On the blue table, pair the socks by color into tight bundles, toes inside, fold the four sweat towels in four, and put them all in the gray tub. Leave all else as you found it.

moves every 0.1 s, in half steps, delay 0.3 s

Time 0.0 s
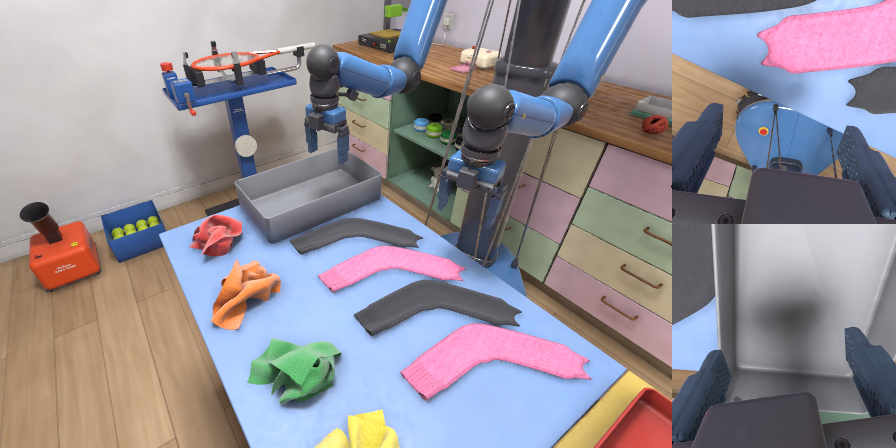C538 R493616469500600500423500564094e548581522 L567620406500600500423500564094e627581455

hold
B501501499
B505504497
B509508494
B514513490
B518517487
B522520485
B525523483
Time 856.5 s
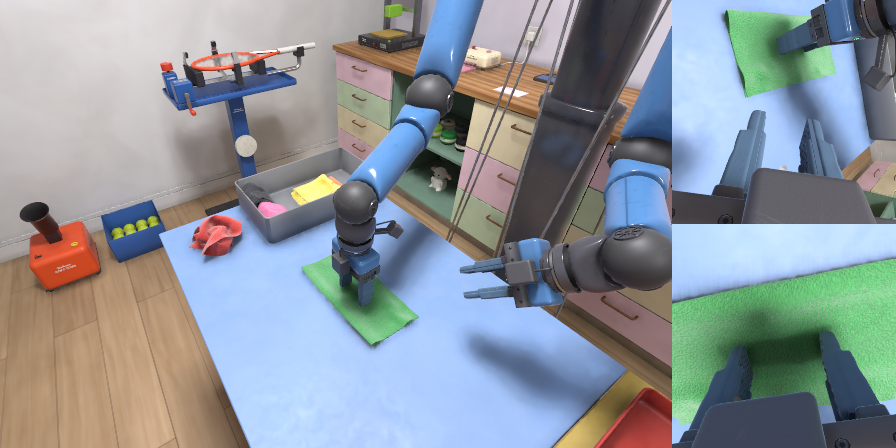C538 R507651381500600500443500582056e550571446 L553618357433561542494440579030e637584398

R500502500
R500506500
R500506500
R500506500
R500506500
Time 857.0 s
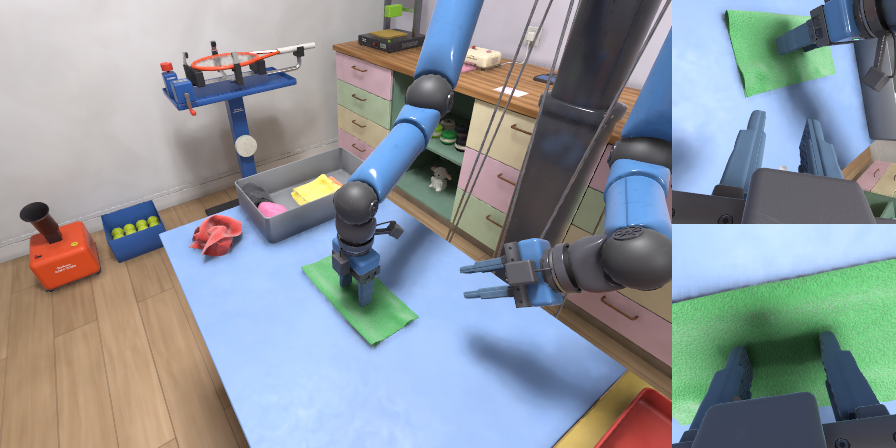C538 R508652381500600500443500582056e550571446 L553618357433561542494440579030e637584398

R500506500
hold
R500508500 L499500499
hold
R501508501500500500496
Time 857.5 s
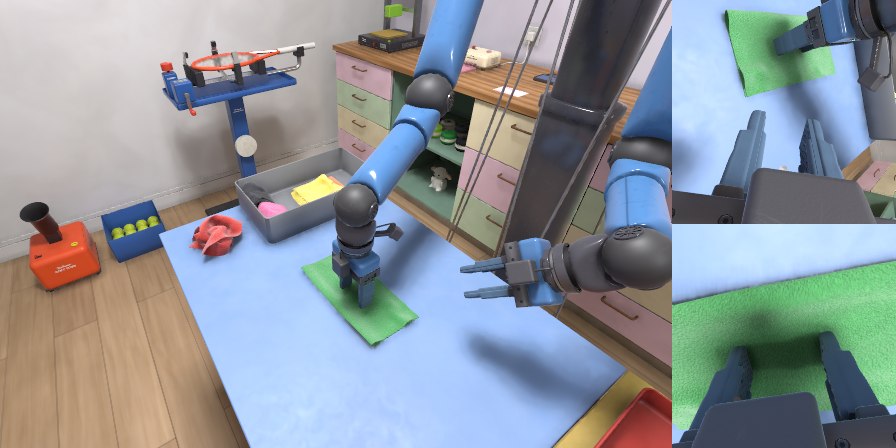C538 R508653381500600500443500582056e549570445 L553618357433561542494440580030e637584398

R501506501
R500506500500500500490
R500508500
R501508501500500500490
R500508503500500500496
R500506503501500499492
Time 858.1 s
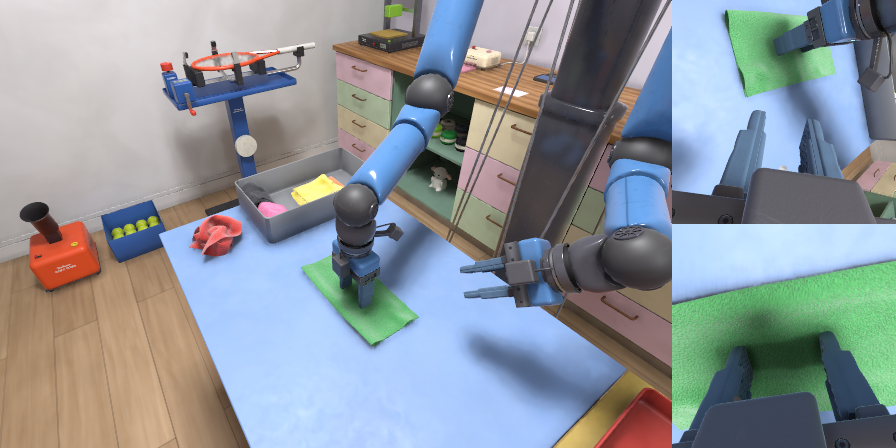C538 R507653381500600500443500582047e549570445 L553618357433561542494440579030e637584398

R500508503
R501508501500500500495
hold
R501508504500500500494
hold
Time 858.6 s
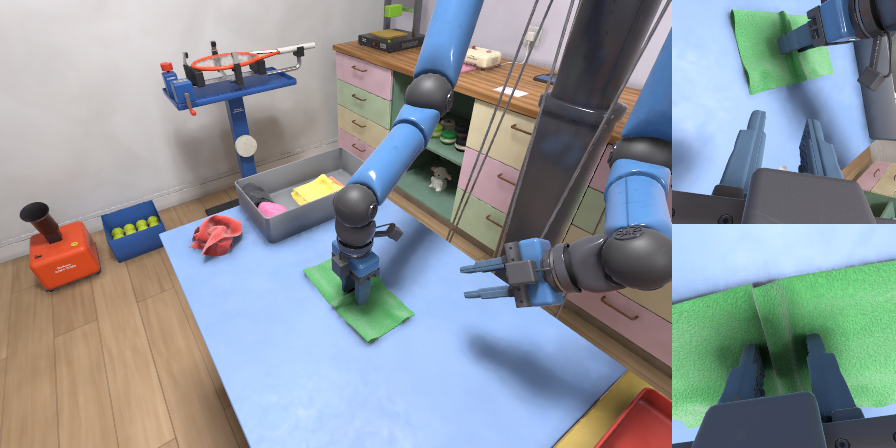C538 R507653381500600500443500582032e549570445 L553618357433561542494440580030e637584398

R501508501501500499495
hold
R500508503500500500494
hold
R501506504500500500494
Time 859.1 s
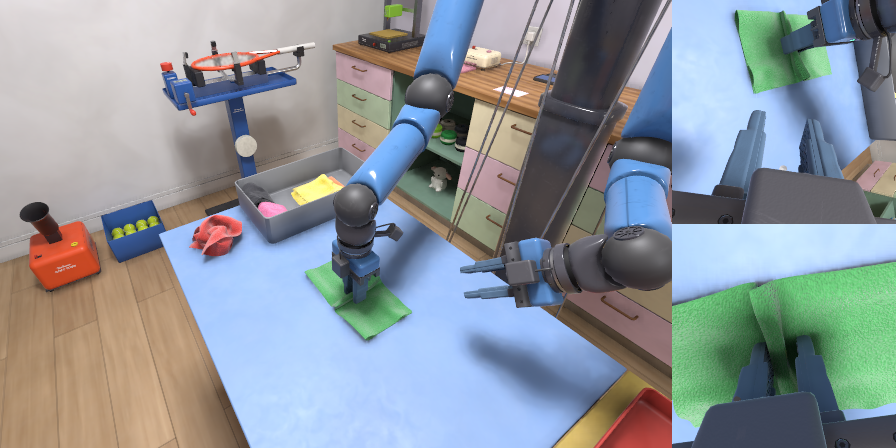C538 R507653381500600500443500582021e549570445 L553618357433561542494440580030e637584398

hold
R501508501501502499496
hold
R501506504501500501495
R500506503501500501495
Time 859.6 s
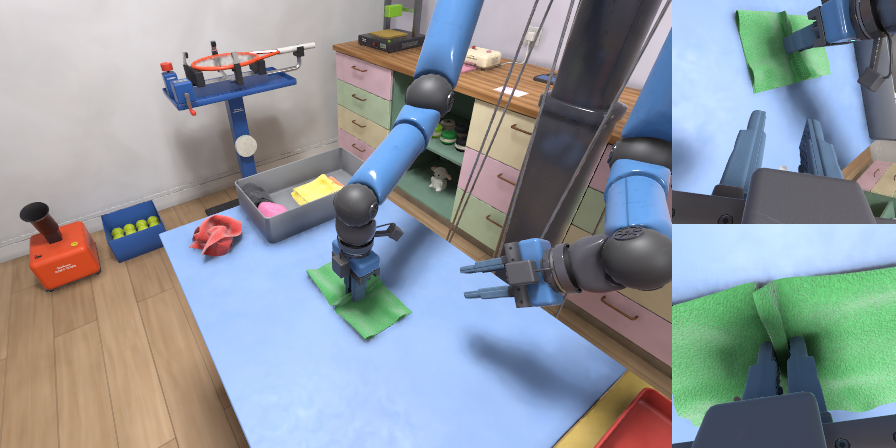C538 R507653381500600499443500582010e549570445 L553618357433561542494440579030e637584398

hold
hold
hold
hold
R500506503500500500505
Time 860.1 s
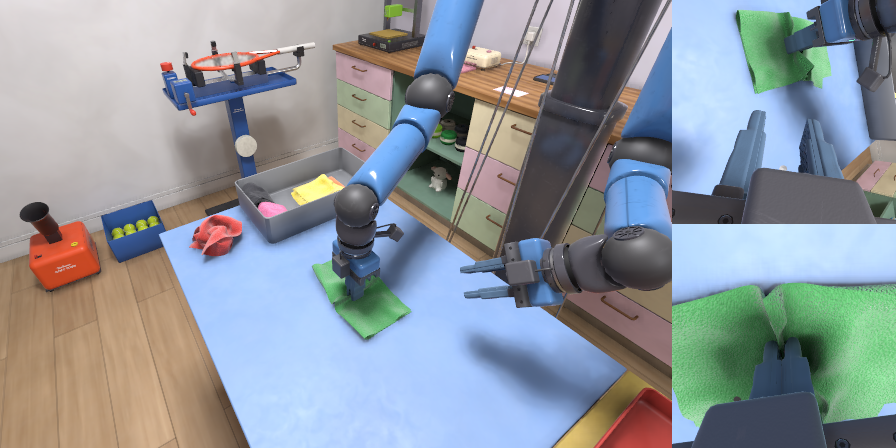C538 R507653381499600500443500582003e549570445 L553618357433561542494440579030e637584398

hold
R500506503501500499509
R500508503
R500508503500500500500
hold
R503506503
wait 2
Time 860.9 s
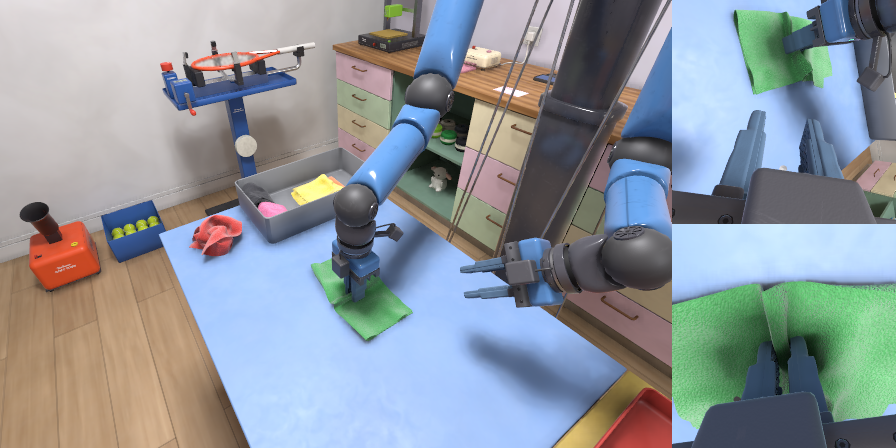C538 R507653381500600500443500582012e549570445 L553618357433561542494440580030e637584398

R500508503
hold
hold
R500506503
hold
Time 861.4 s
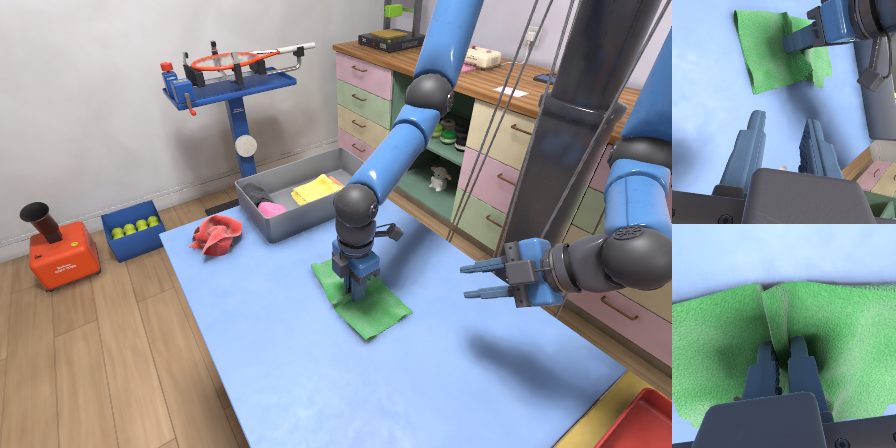C538 R507653381500600500443500582012e549570445 L553618357433561542494440580030e637584398

R501508501
hold
hold
hold
R500506503
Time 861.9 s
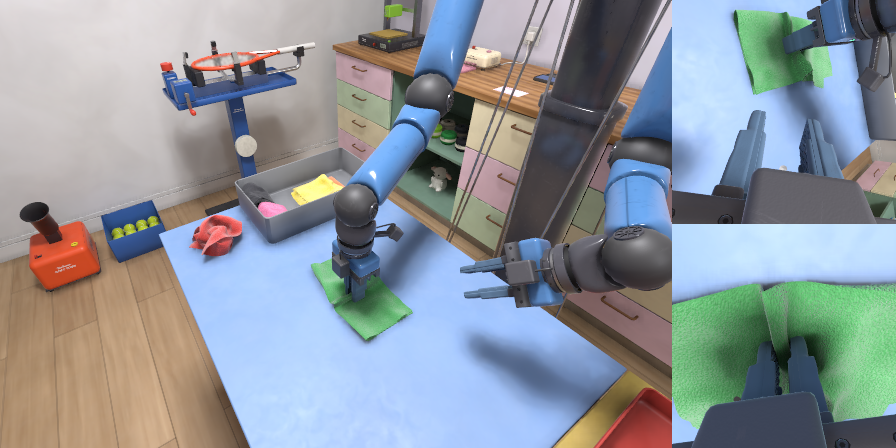C538 R507653381500600500443500582012e549570445 L553618357433561542494440580030e637584398

hold
hold
R500508503
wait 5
R501506501
hold
R500508503
hold
hold
hold
R500506503
hold
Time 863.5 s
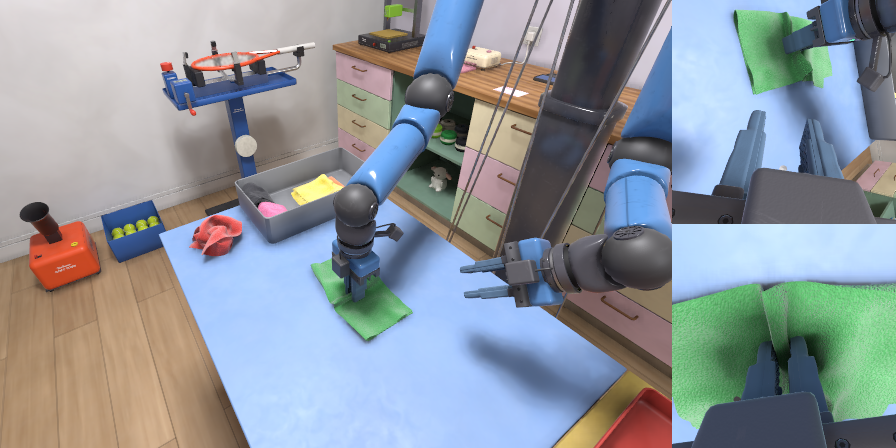C538 R507653381500600500443500582012e549570445 L553618357433561542494440579030e637584398

R501508501
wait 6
R500506503
hold
R501508501
hold
hold
hold
hold
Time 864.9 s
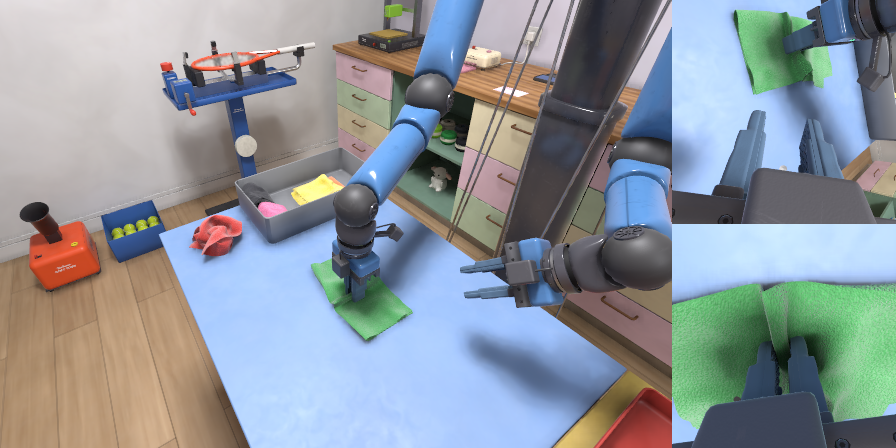C538 R507653381500600500443500582012e549570445 L553618357433561542494440580030e637584398

hold
hold
hold
R500506503500500500506
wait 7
R501508501501500499506
hold
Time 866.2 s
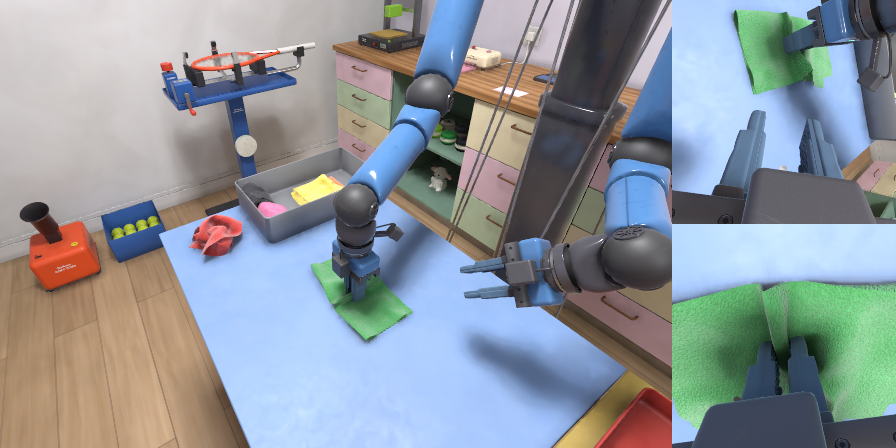C538 R507653381499600500443500582018e549571445 L553618357433561542494440579030e637584398

hold
hold
R500508503500500500506
hold
hold
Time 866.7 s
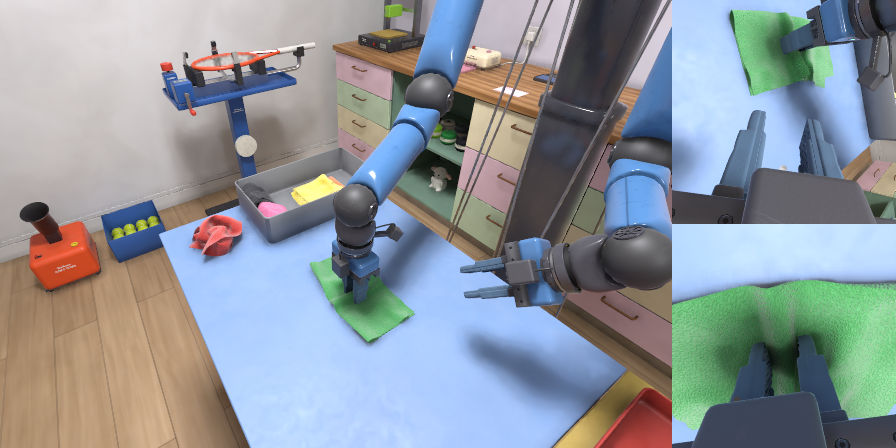C538 R507653381500600500443500582024e549570445 L553618357433561542494440580030e637584398

hold
R503508503500500500506
hold
hold
hold
R500508503501500499507
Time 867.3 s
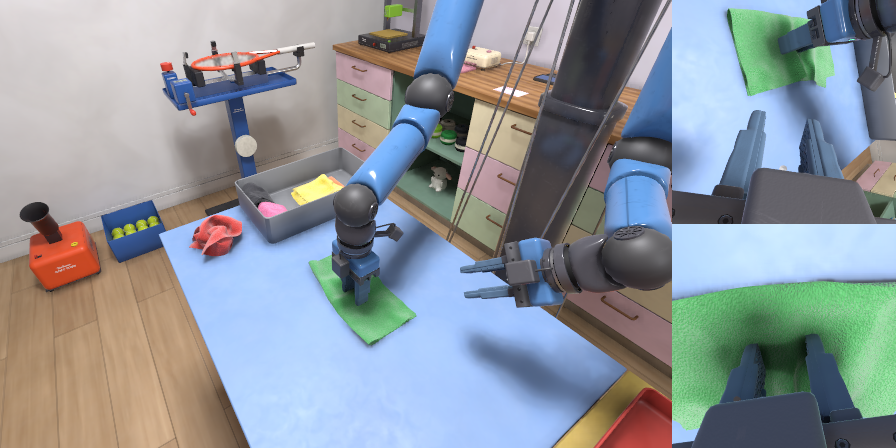C538 R507653381499600500443500582035e549571445 L553618357433561542494440579030e637584398

hold
hold
hold
R501506504500500500506
hold
R501508501
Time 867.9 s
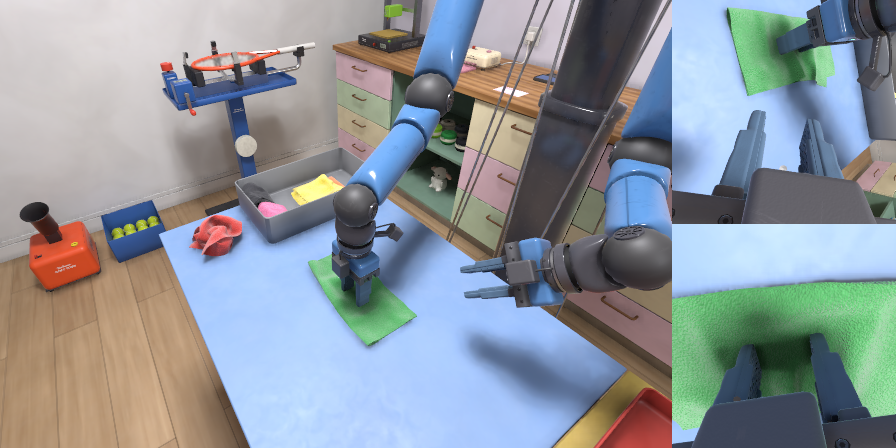C538 R507653381500600500443500582042e549570445 L553618357433561542494440580030e637584398

hold
R500506503500500500507
hold
hold
R501508501
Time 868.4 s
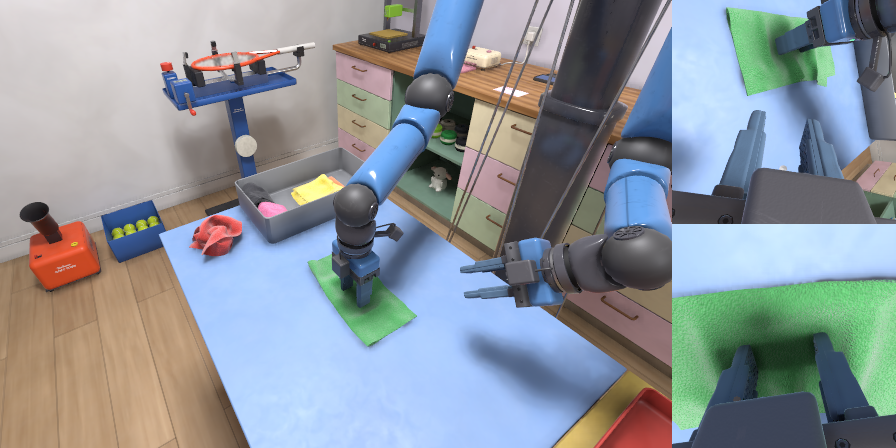C538 R507653381500600500443500582054e549571445 L553618357433561542494440580030e637584398

R501508501501500499506
hold
R500506503
hold
hold
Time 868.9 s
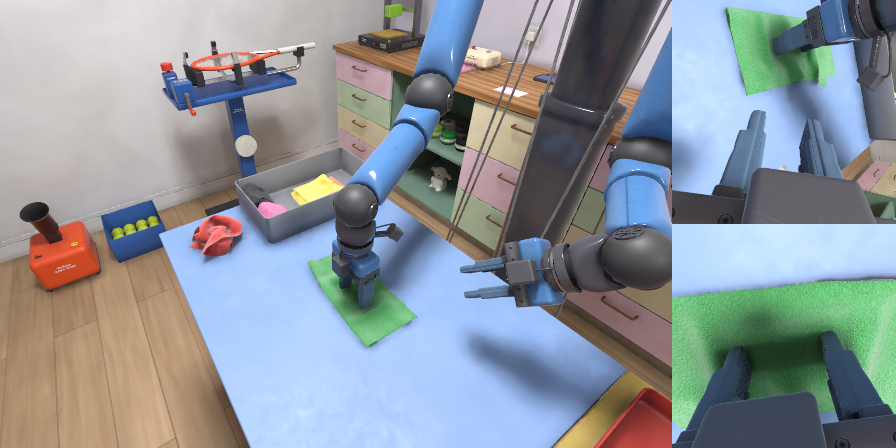C538 R507653381500600500443500582059e549570445 L553618357433561542494440580030e637584398

hold
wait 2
R500488503500500500497
R503474506
R502466507
R502466510499500501500
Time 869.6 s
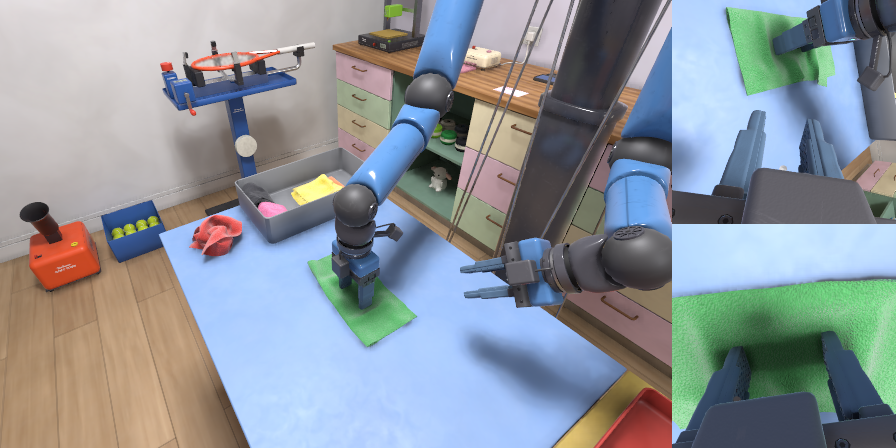C538 R508652381500600500443500582060e549571446 L553618357433561542494440579030e637584398

R497466517497494503500
R492468528494488506491
R487470540492484509500
R484470548490480510496
R481472557489476512500
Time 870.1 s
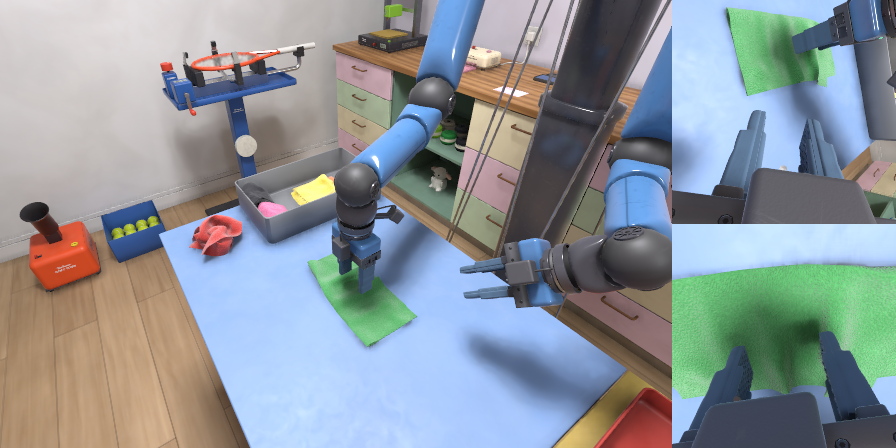C538 R506642387497600496438501579047e553575453 L553618357433561542494440579030e637584398

R480474561486472512495
R479474563485472513500
R476476563488472513496
R477478558488474513500
R480480553487476510496
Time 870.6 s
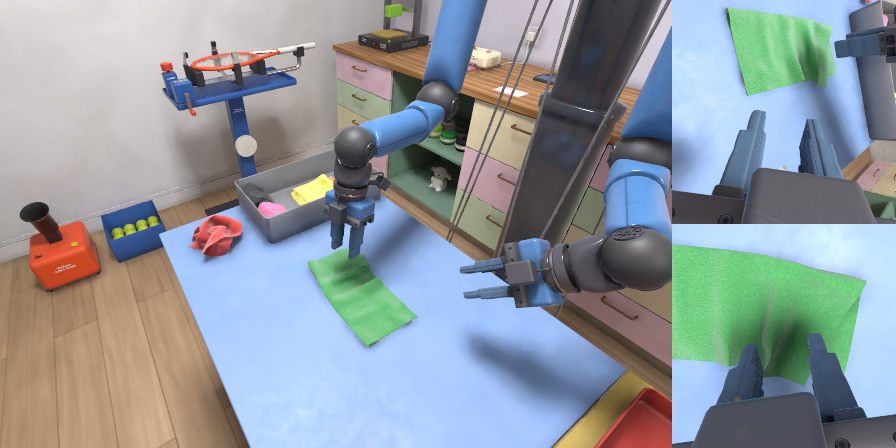C538 R501634403488598481420502561034e562582470 L553618357433561542494440579030e637584398

R485484544490480510500
R488488533493486507500
R495494517496492504500
R499498504
hold
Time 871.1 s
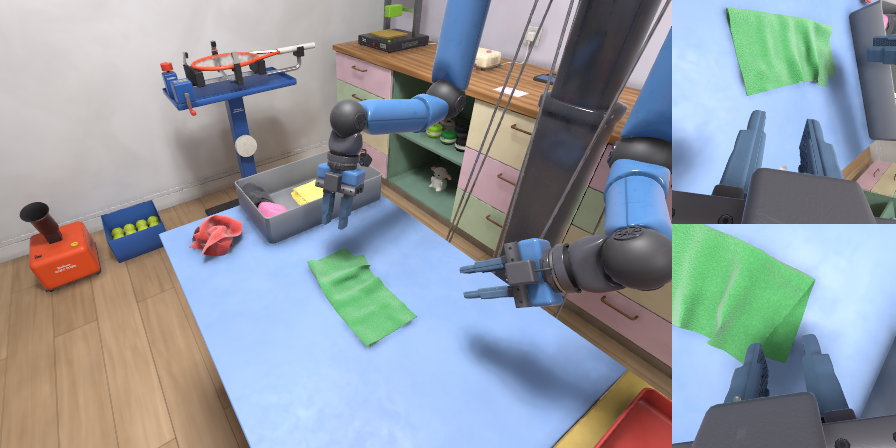C538 R496629415485594469410500544030e569584480 L553618357433561542494440579030e637584398

hold
R507502498501508499500
R513504496500516500497
R518506493500520500500
R521506493500524500500
